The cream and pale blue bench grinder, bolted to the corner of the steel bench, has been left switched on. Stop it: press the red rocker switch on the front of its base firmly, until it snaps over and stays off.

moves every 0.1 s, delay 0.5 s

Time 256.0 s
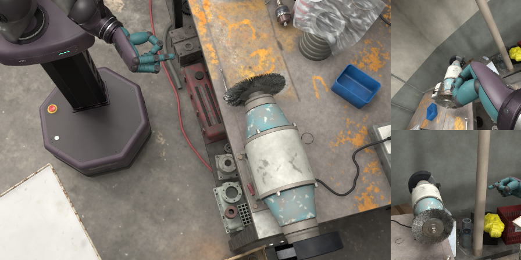C571 R486710370597522502503499400000t525544581i517549625m506544575r490540566l478539559e390629411

R519544453500500508500t499501500i500502501e543530466
R520544454500500507500i500502501
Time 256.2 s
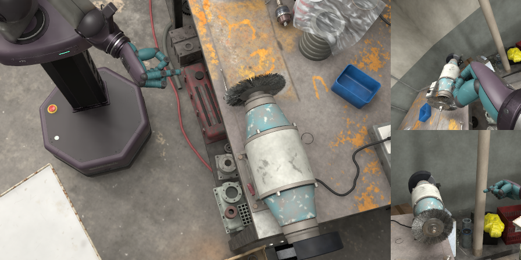C571 R491719362596529503504499400000t524544580i517548625m506544575r490540566l478539559e400631406

R521544455500500507500
R523545456500500506500
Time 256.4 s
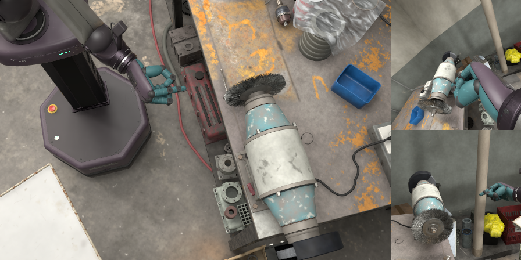C571 R494726354594534503504499400000t523544580i517547624m506544575r490540566l478539559e408634401

R524545457499500505500
R526546459499500505500
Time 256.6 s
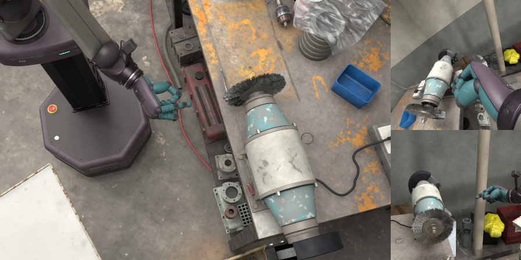C571 R497734346592539503504500400000t522544580i517546624m506544575r490540566l478539559e415638395

R528546461499500505500e531546474
R530546464500500504500e530548477
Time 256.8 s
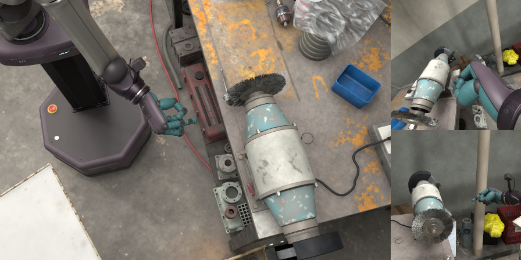C571 R501741338590543504504500400000t521544580i517548625m506544575r490540566l478539559e422643389

R532546466500500503500
R533544471500501503500
